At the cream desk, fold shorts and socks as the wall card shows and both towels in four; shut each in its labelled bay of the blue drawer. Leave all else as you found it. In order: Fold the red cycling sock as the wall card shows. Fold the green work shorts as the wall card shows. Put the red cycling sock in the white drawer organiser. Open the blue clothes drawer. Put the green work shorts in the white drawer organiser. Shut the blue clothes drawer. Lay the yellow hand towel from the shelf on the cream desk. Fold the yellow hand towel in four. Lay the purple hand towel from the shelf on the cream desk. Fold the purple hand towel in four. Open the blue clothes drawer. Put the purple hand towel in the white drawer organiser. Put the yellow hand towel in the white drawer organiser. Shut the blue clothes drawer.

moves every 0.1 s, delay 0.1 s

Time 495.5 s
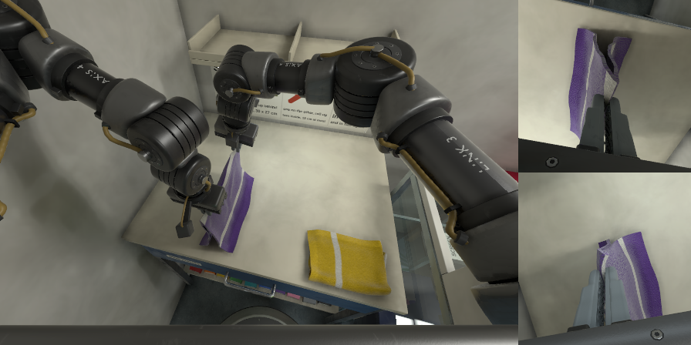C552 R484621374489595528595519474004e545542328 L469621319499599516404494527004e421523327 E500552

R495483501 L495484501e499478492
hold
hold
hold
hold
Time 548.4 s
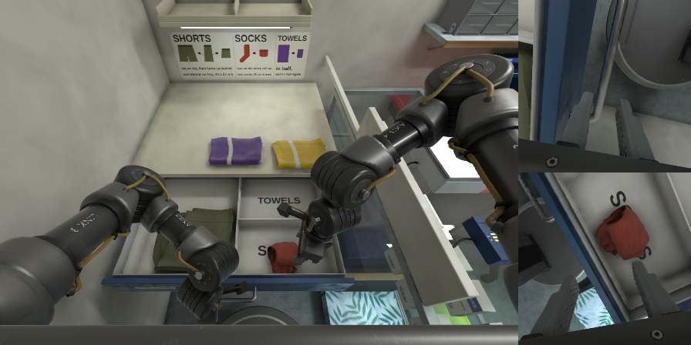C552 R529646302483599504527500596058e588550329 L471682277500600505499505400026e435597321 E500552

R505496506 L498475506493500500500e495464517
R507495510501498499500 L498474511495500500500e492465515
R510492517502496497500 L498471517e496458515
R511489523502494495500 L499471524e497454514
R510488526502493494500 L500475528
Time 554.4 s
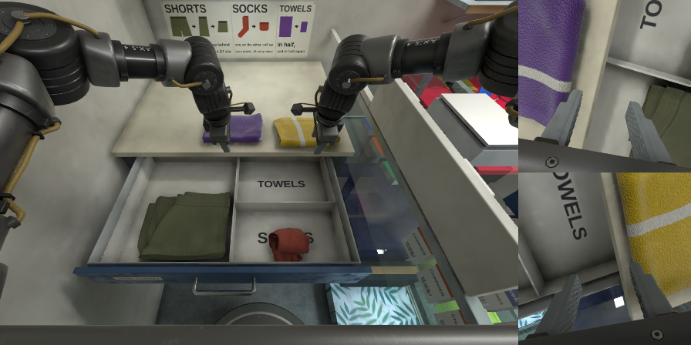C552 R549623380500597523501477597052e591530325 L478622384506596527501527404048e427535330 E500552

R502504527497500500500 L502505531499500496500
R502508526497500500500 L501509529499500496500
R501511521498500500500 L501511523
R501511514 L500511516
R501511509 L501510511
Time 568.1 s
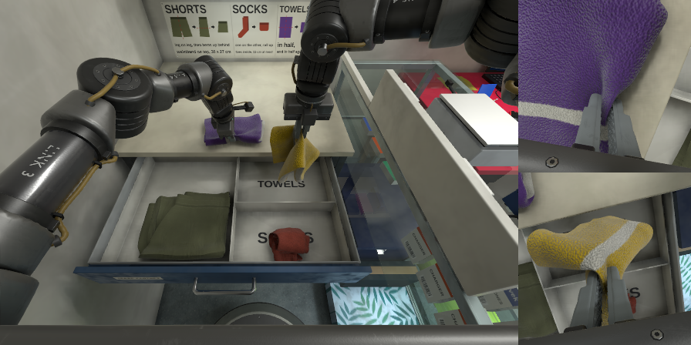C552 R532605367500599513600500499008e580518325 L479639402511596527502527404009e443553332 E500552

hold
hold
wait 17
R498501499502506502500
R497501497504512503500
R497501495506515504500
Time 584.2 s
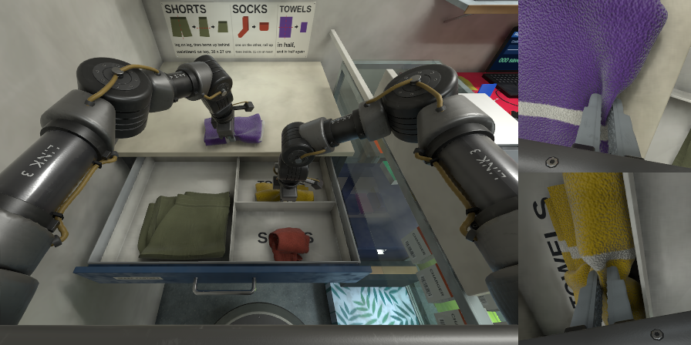C552 R525662355500597524499524403007e572556331 L479639402511596527502526404009e443553333 E500552

R500507501497500500500
R500506501
R500506502497500500500
R500507502
R500507503497500500500
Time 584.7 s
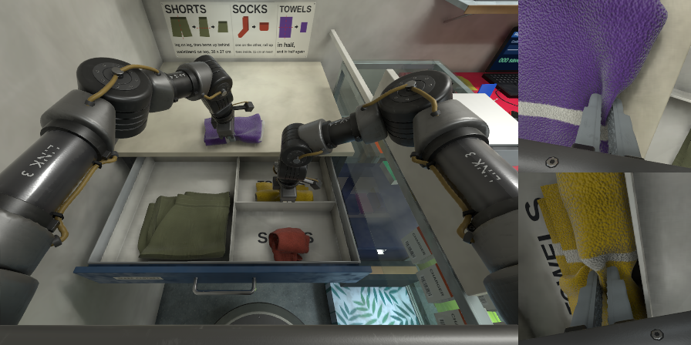C552 R525666356500598520499520402007e571558331 L479639402511596527502527404009e443553333 E500552

R500507503
R500506504
R500505505
R500505506
R500506506e501509499
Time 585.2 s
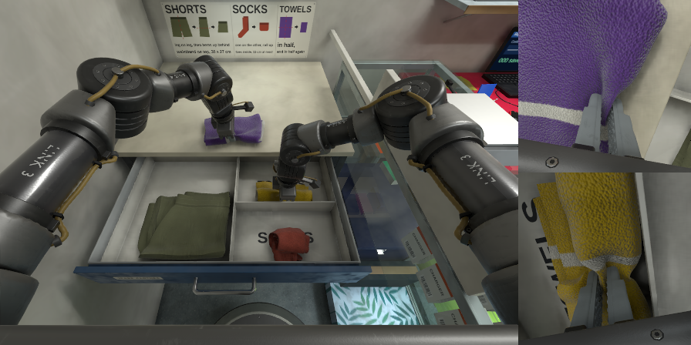C552 R525667358500598519499519402007e571560331 L479639402511596527502527404009e443553333 E500552

R500506506e501512499
R500506505e501511499
R500505504
R500501500 L500501501500500500500
hold
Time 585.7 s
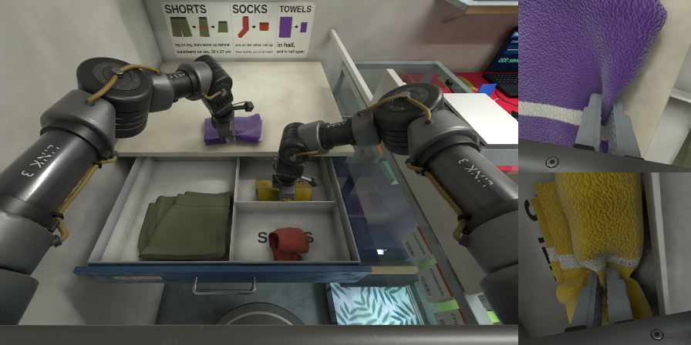C552 R525668359500598519499519402007e571563331 L479638403511596527502527404009e443553333 E500552

hold
hold
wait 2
R501503504502500500500
R501503508503500500500
R501503510504500500500
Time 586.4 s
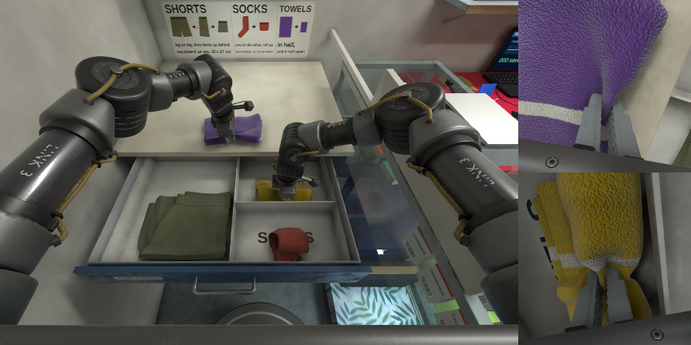C552 R525668360500598522499522402007e572563331 L479638403511596527502527404009e443552333 E500552

R501502512504500500500
R501502512505500500500
R501502512505500500500
R501502512505500500500
R501502512505500500500
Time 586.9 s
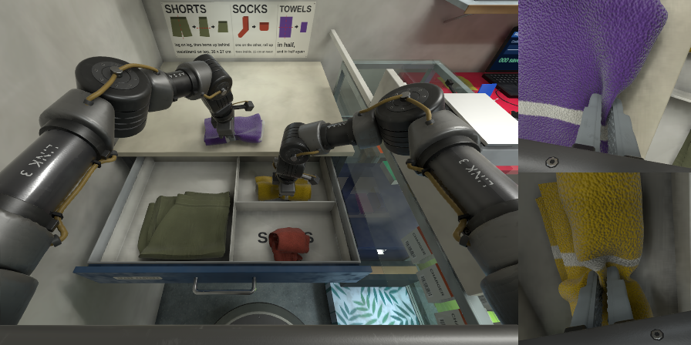C552 R525667366500596529499529404007e572563331 L479638403511596527502527404009e443552333 E500552

R501502512506500500500
R501502512506500500500
R501502513506500499500e496500500
R501502513506500499500e496500500
R500502513507500500500e497501500
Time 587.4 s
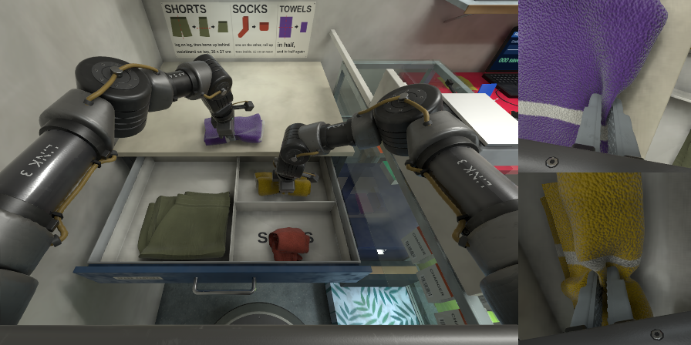C552 R526667371501593537499537407007e571563331 L479638403511596527502527404009e443552333 E500552

R501502513507500500500e500505499
R500502513507500500500e501506499
R501502512506501500500e502507499
R501502508e503507499
R501501504502500500500e500502500
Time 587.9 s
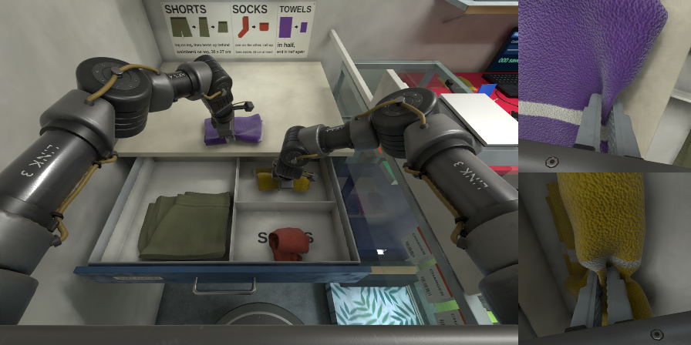C552 R526667375501590544499544410007e571565330 L479638403511596527502527404009e443552333 E500552

R500502502e500500500
Re499501500
hold
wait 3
R500497499
R500492498
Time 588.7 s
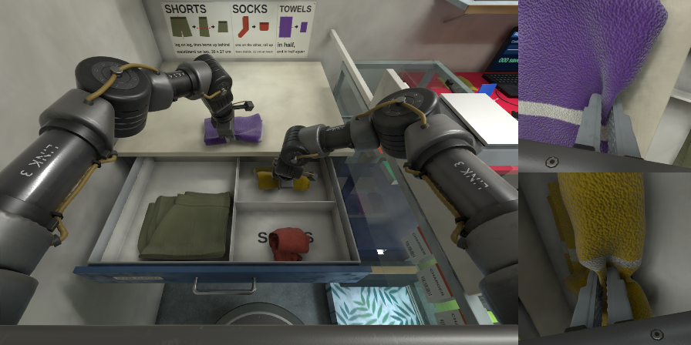C552 R526666375501589545499545411007e571565330 L479638403511596527502527404009e443552333 E500552

R500488497501500500500
R500487497
R500487495
R500488494
R500490491
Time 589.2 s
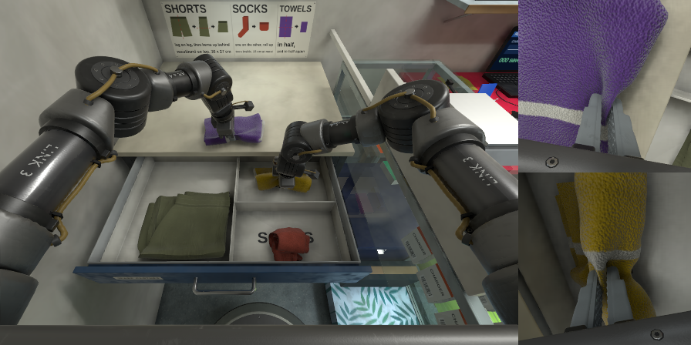C552 R526661373500589546499546411007e573560331 L479638402511596527502527404009e443552332 E500552

R500492488499500500500
R499494487
R499496487498500499500
R499499486
R500501485498500500500
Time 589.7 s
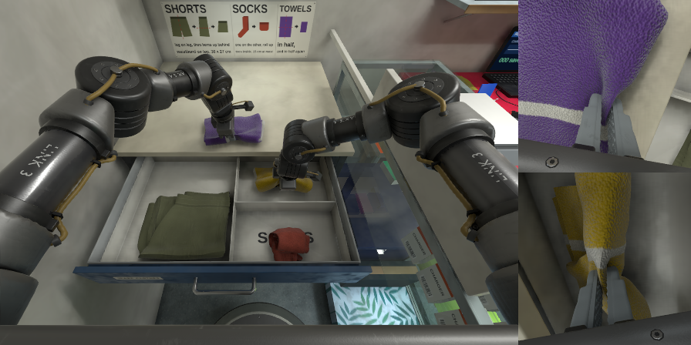C552 R525657367501590544499544410007e574558331 L479638402511596527502527404009e443552332 E500552

R500504486496500500500
R500507487494500500500
R500510488492500500500e499502500
R500512489492500500500e499503500
R500512491492500500500
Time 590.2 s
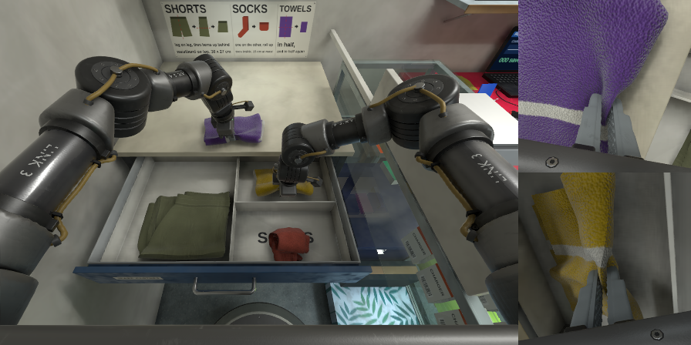C552 R525660361501593536499536407007e574559331 L479638402511596527502527404009e443552332 E500552

R500513491492500500500
R499513494492500500500
R499513495492500500500
R500512496493500500500
R500511496494500500500
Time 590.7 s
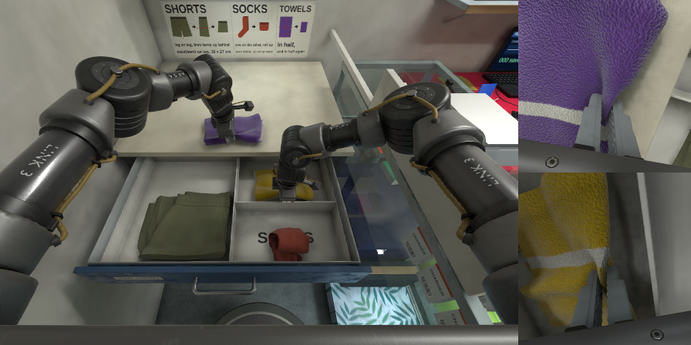C552 R525667357501597523499523403007e573563330 L479638402511596527502527404009e443552332 E500552

R500508497496500500500
hold
hold
R500500500497500500521
R500499500494500500500
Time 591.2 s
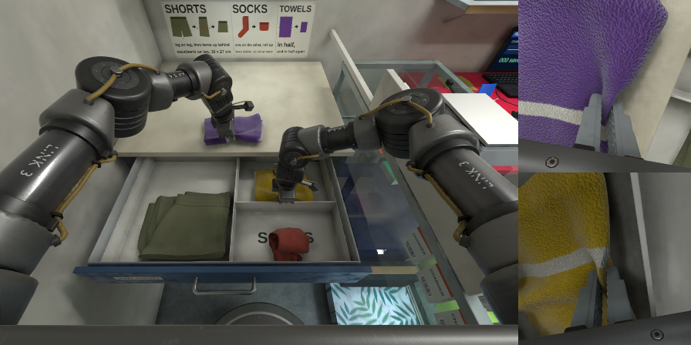C552 R525669356501598520499520402007e573565330 L479638402511596527502527404009e443552333 E500552

R500499500492500500500
R500498501492500501500
R500498501493500501500
R500496501493500500500
R499487500495500500500
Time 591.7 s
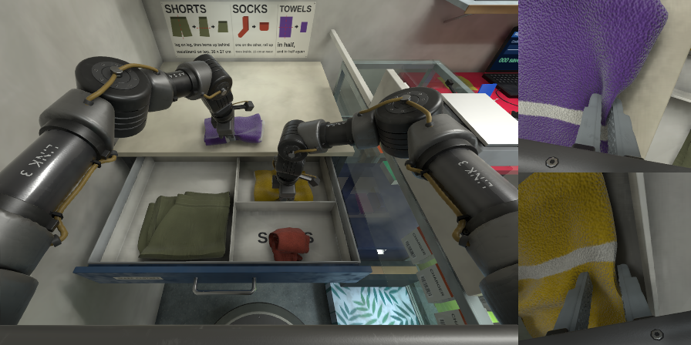C552 R525668356500600507499507400028e571564330 L479638402511596527502527404009e443552332 E500552

R499476500
R500470500499500500500e505477502
R501468501e505474501
R502469501499500500500e504475502
R503468499499500500500
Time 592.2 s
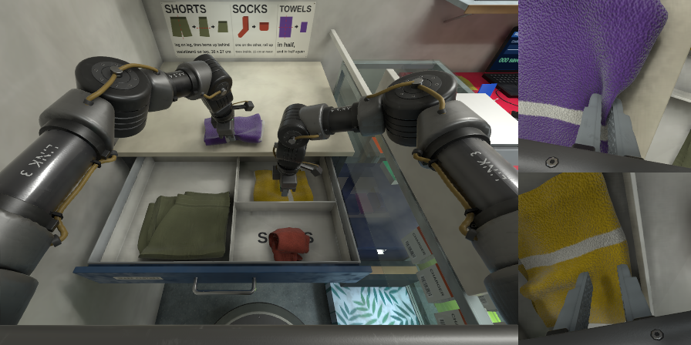C552 R525656356500600504499504400028e573554331 L479638402511596527502527404009e443552333 E500552

R507466496499499500500
R510465492499498500500
R514466487499498500500
R516468483499497500500
R519470480499497500500
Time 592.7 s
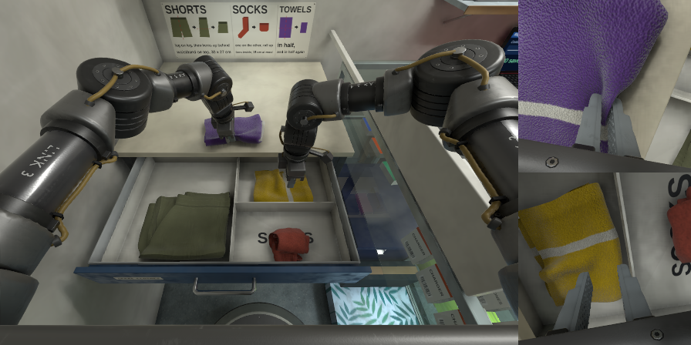C552 R530638351499600503502503400028e582542330 L479639402511596527502527404009e443553332 E500552

R521473479498497500500
R522475478498497500500
R522477477e524480490
R523478476499497499500
R523479475499497499500
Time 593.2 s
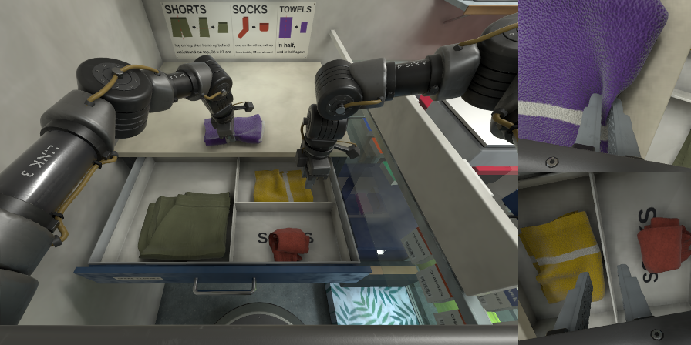C552 R540626341499600502506502400028e596532325 L479638402511596527502527404009e443553332 E500552

R524480475499497500500e523476485
R524480475499497500500e523472483
R523479475499497500500e524475482
R523478475498498500500e525481481
R523477476498498500500
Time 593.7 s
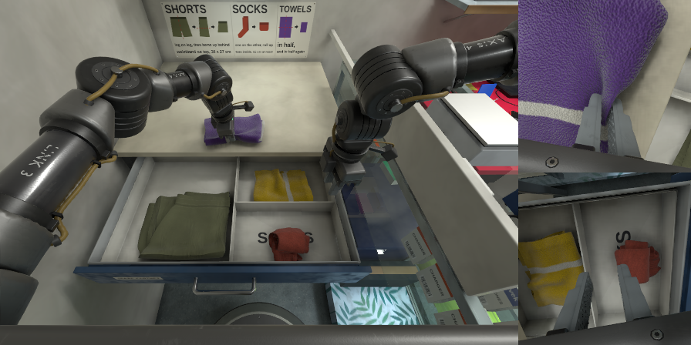C552 R553614327500600501512501401028e608520316 L479638402511596527502527404009e443552333 E500552

R521478478499497500500
R513486486
hold
hold
hold
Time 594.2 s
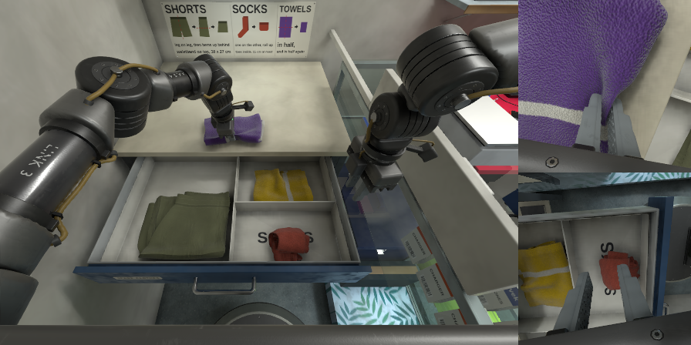C552 R558608321499600500514500401028e615516311 L479638402511596527502527404009e443552332 E500552

hold
R495507507501506500534
R489514513502512501500
R484518517502515502500
R484518517503515502500
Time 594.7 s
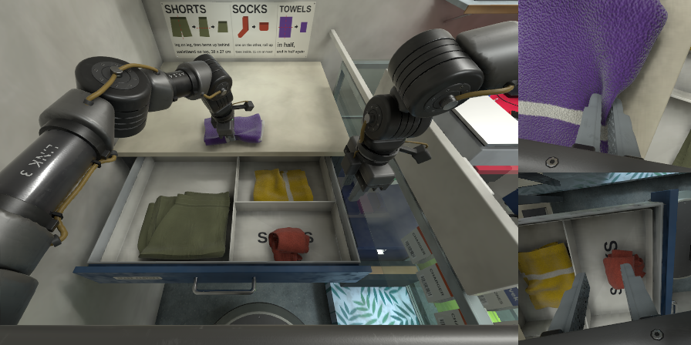C552 R556611324499600502504502400049e611520314 L479638403511596527502527404009e443552333 E500552

R484519517503516502500
R484519516503516502500
R484519516503515502500
R484518517504515501500
R484518517504515501500
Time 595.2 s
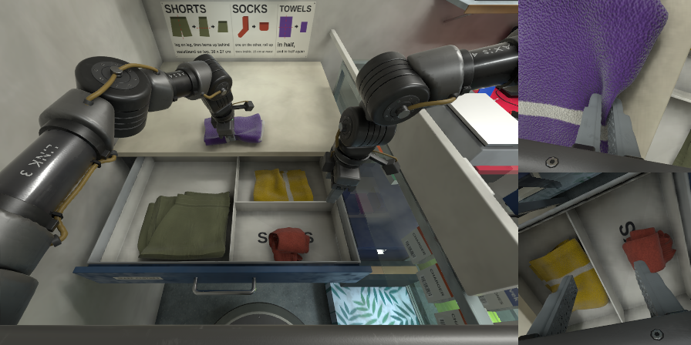C552 R548621332497600507477506403062e604527321 L479638402511596527502527404009e443552332 E500552

R484518516503515502500e482512510
R484518516503515502500
R485518517503515502500
R485518517503515502500
R486518518503516502500
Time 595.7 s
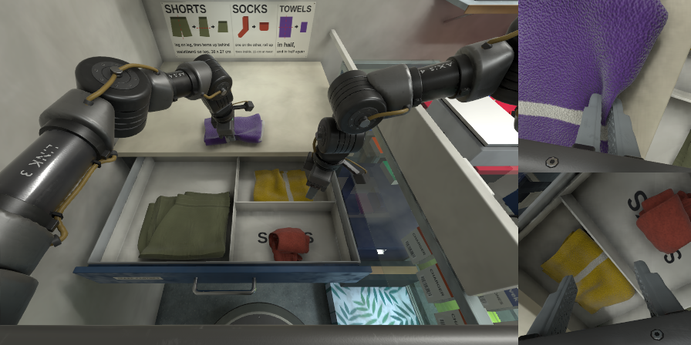C552 R539631341497599514450510414062e595535326 L479638402511596527502527404009e443552333 E500552

R486518518503515502500
R486518518503515502500
R487518518503515501500
R487518519504515502500
R488516520504515503500
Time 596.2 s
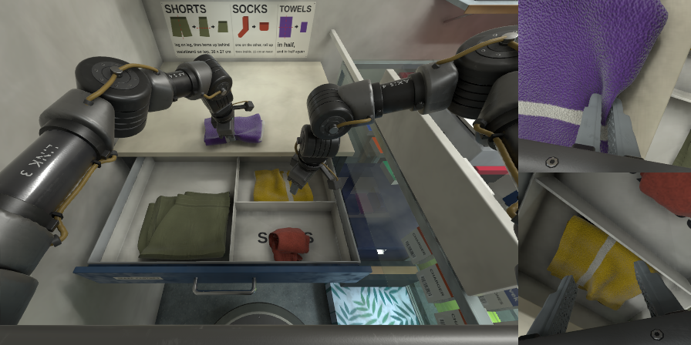C552 R533640350499598519429513431062e586543329 L479638402511596527502527404009e443552332 E500552

R489515519504515504500
R490513519504516505500
R490513519505516505500e490511502
R490513520505516505500e490512503
R490512520505515505500
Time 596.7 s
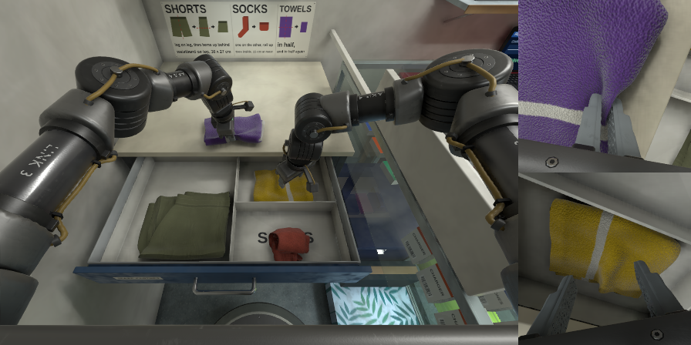C552 R528646359498597526414511451062e581550330 L479638402511596527502527404009e443552332 E500552

R491513519504515505500
R492513519504516505500
R492515519505516505500
R492516519505515505500
R494518517505515505500
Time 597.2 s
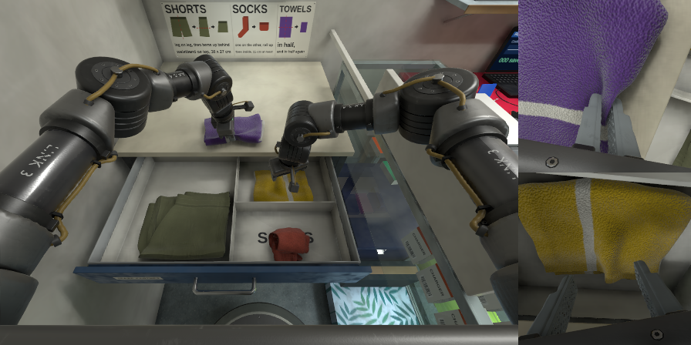C552 R524653368498594534403506477062e576559331 L479638402511596527502527404009e443552332 E500552

R496518515504514505500
R497518511503510503500
R498517509
R499517507e493508499
R500517506
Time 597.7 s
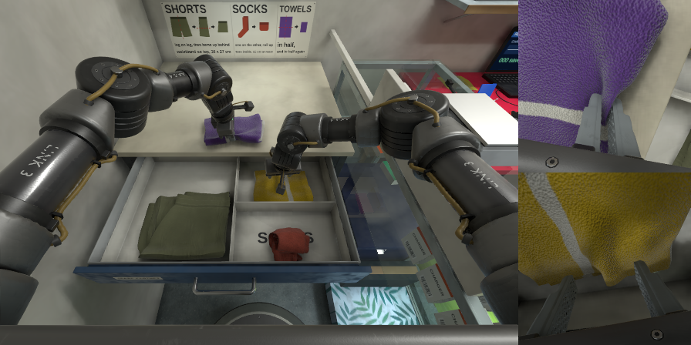C552 R522661375499592539400502494062e572567330 L479638402511596527502527404009e443552332 E500552

R500517506
R500516506
R500511504
hold
hold
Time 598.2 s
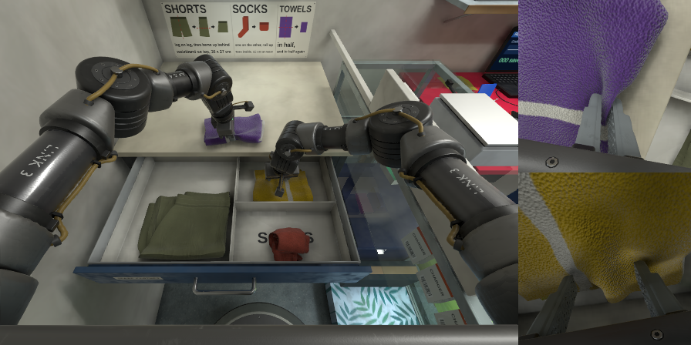C552 R522668377499592539400502493062e570571329 L479638402511596527502527404009e443552333 E500552

hold
hold
R500501500
hold
R500502500
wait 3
R500502500
hold
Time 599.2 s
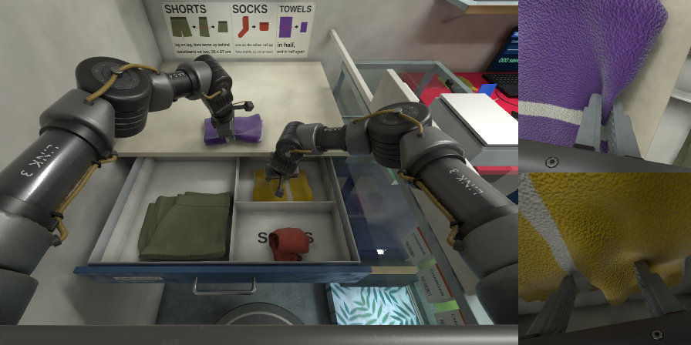C552 R522668377499592539400502493062e570571329 L479638402511596527502527404009e443552333 E500552

hold
hold
hold
R500502501
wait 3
R500501500500500500526
hold
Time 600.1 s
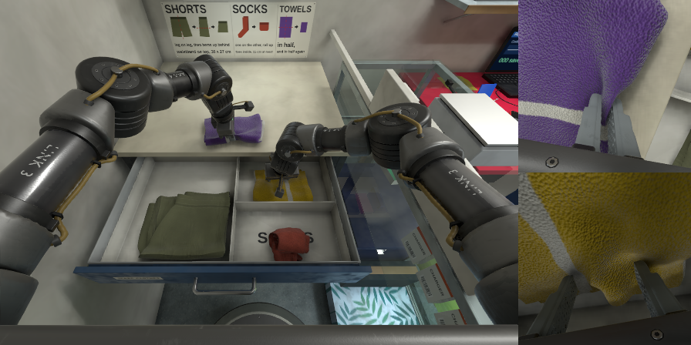C552 R522669377499592539400502493062e570571329 L479638403511596527502527404009e443552333 E500552

hold
hold
hold
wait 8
R500502501
R500503501
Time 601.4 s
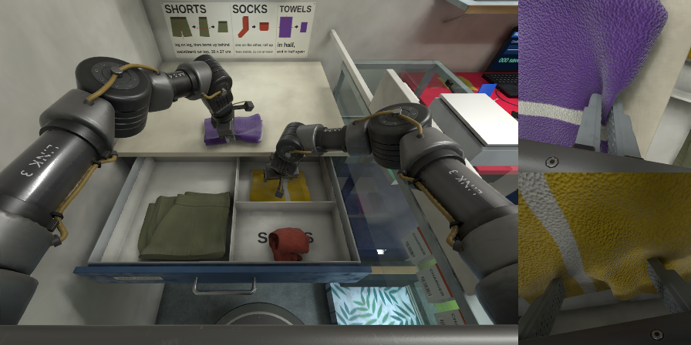C552 R522669377499592539400502493088e570572329 L479638402511596527502527404009e443552333 E500552

R500504500
hold
hold
R500503501
hold
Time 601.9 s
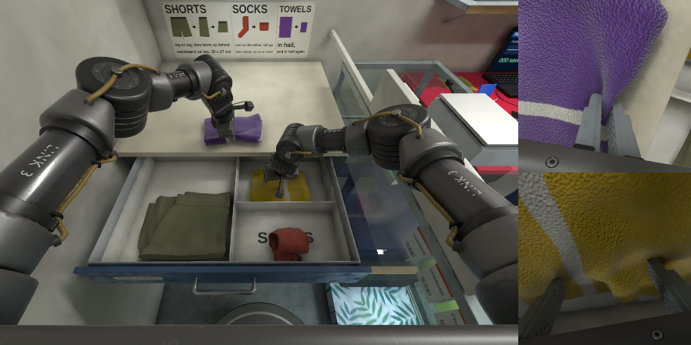C552 R522670377499592539400502493088e570572329 L479638403511596527502527404009e443552333 E500552

R500504500
hold
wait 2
R500501501500500500500
hold
hold
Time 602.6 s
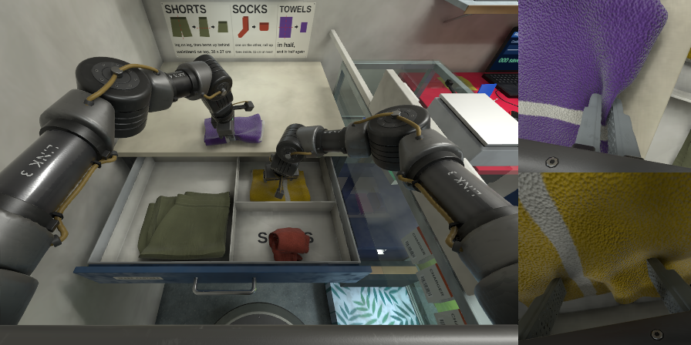C552 R522670377498592539400501493088e571572329 L479638403511596527502527404009e443552333 E500552

hold
R500501500500500499520
hold
hold
hold
hold
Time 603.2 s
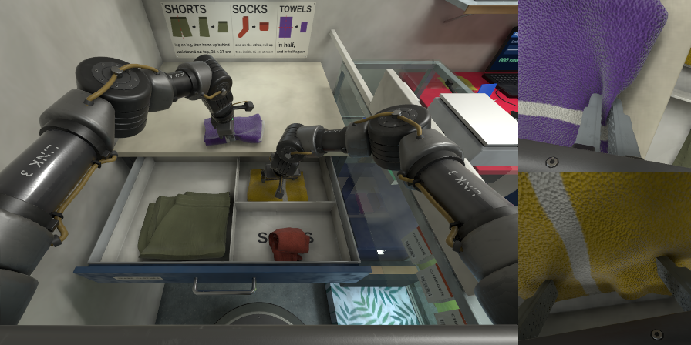C552 R522670377499592539400501493108e571572329 L479638403511596527502527404009e443552333 E500552

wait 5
R500494498
R500487497499500500500
R500480496
R500479496
R500478495
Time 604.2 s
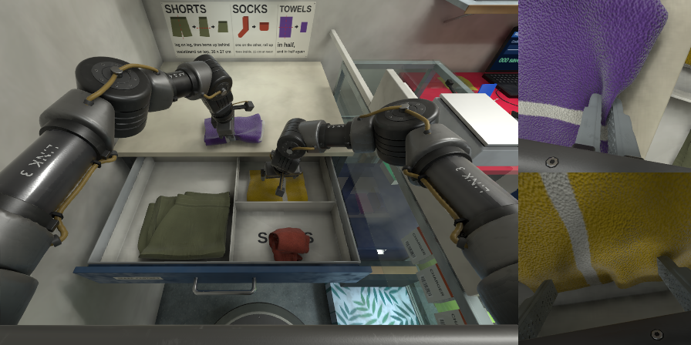C552 R522663375498592539400501493108e573568330 L479638402511596527502527404009e443552332 E500552

R501479493499499499500
R503478492498495498500e507481502
R505479489497490497500e508478502
R507480487496487496500
R507482485495486495500
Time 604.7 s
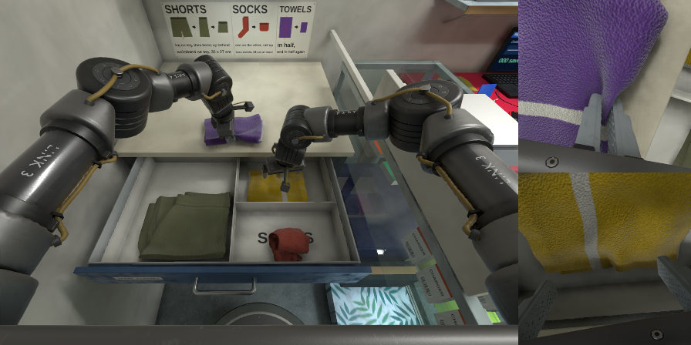C552 R524652370498594535402504482108e577559331 L479638402511596527502527404009e443552333 E500552

R508482485495486495500
R509484485495486496500
R510485484495486496500
R511486483496487496500
R511486482496487495500
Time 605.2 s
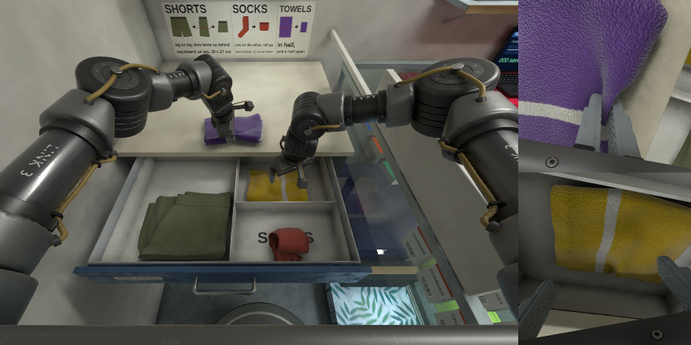C552 R529643361497596527411510456108e583550330 L479638402511596527502527404009e443552332 E500552

R511486483495487495500
R511485484495486495500
R512484483495486496500e509481497
R515481479495487497500e515478495
R517477475495487498500
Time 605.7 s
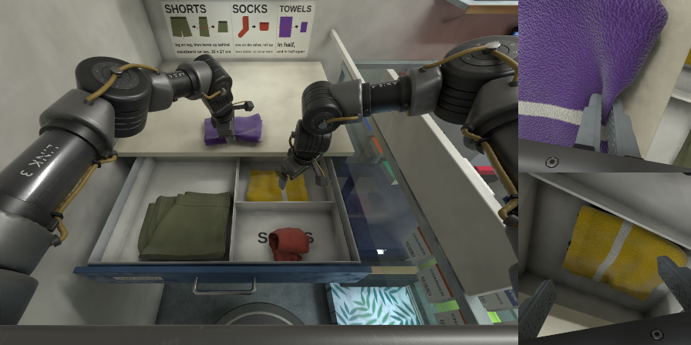C552 R535635352499598519424511436108e588542328 L479638402511596527502527404009e443552332 E500552

R519475473495487498500
R520475473495488498500
R521476473495488498500
R522476473494488498500
R522477473494488498500
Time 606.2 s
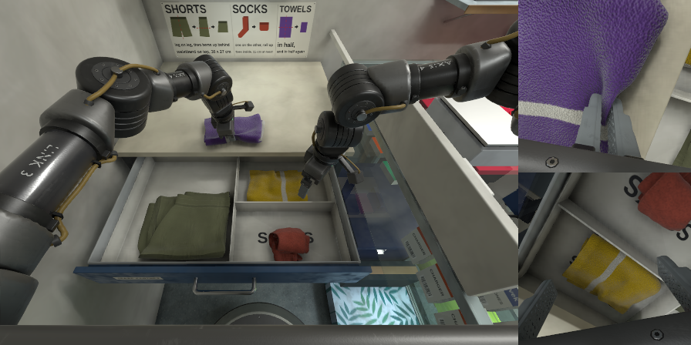C552 R545623338499599510440507421108e600532323 L479638402511596527502527404009e443552333 E500552

R522477473494487499500e522479485
R522477473495487499500e520470482
R523477473495488498500e518468481
R522476473495488498500e519474480
R520478475495488498500e519482482
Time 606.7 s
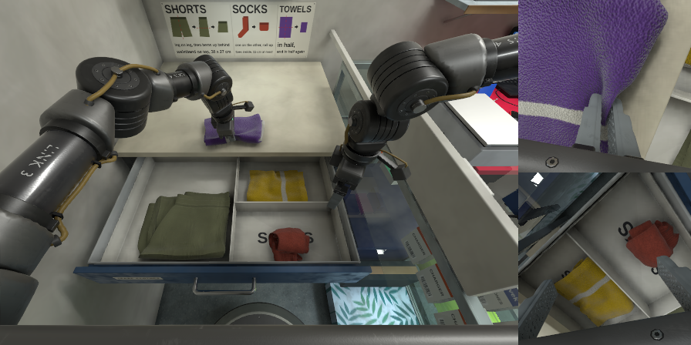C552 R555612326499600503457502410108e611519314 L479638403511596527502527404009e443553333 E500552

R513486484496492499500e512489488
hold
hold
hold
hold
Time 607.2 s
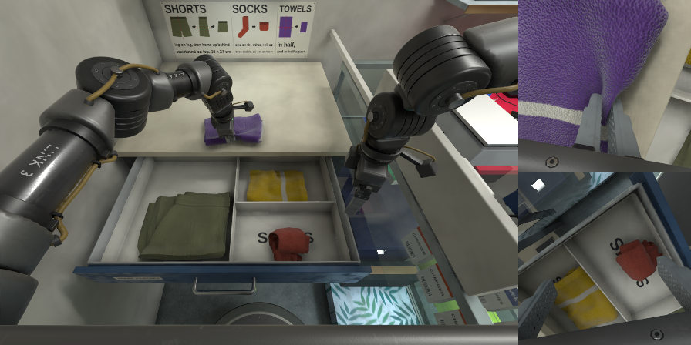C552 R558608321500600499463499407108e614516311 L479638402511596527502527404009e443552332 E500552

R501500500 L503501499501500500500
L505499498502500499500
L507497497502500499500
L508496496502500499500
L511495495502500499500
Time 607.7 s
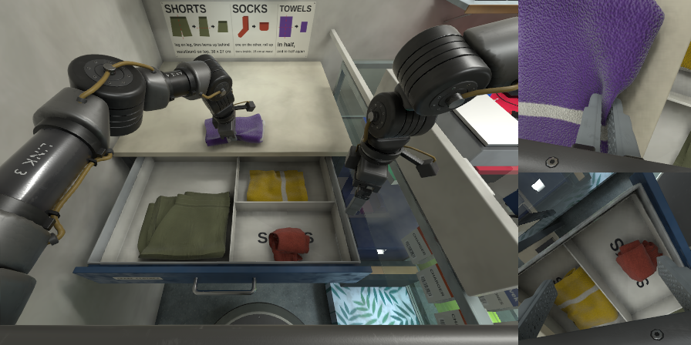C552 R558608321500600499463499407108e614516311 L482637401512595530503529404008e441551332 E500552

L515494495502500498500
L518495496502500497500
L519497497502500497500
L519499498502500498500
L520501499502500498500
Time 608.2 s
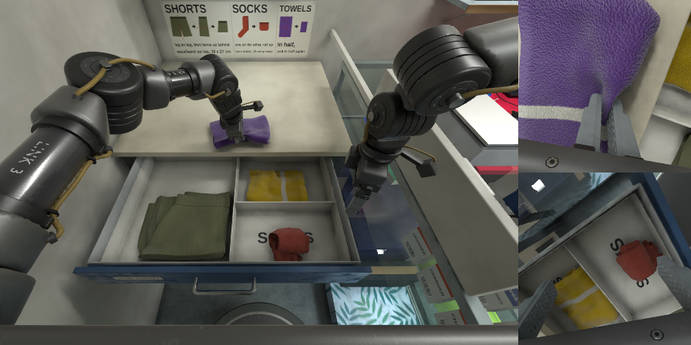C552 R558608321500600499463499407108e614516311 L490635399515594532504532405008e442551332 E500552

L520502499503499498500
L519502499503499498500
L519501499502500497500
L519502498502500497500
L519502498
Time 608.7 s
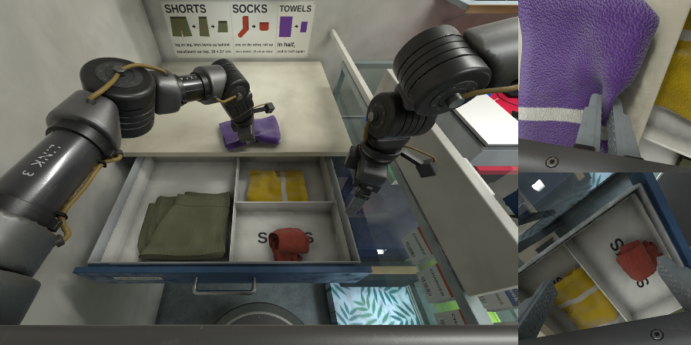C552 R558608321500600499463499407108e614516311 L500636399518592535506534406008e446553332 E500552

L519502497502500498500
L519500496502499498500
L520500494502499498500
L520500494502500498500
L520500494503500498500
